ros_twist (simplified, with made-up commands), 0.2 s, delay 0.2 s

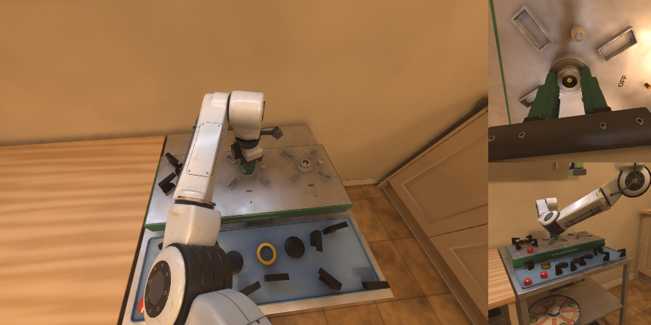R 824 253 876, 0 0 -100, -81 -59 0, 31. Base. Head 10 54. Camera 514 208 1328, 58 10 -81, 17 -98 0

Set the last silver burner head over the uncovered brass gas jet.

twist: {linear: {x: 0.000, y: 0.000, z: 0.000}, angular: {x: 0.00, y: 0.00, z: 0.00}}
gripper: {position: 0.041}
cmd_vel: {linear: {x: 0.000, y: 0.000}, angular: {z: 0.00}}
head: {pan: 0.00, tilt: 0.00}
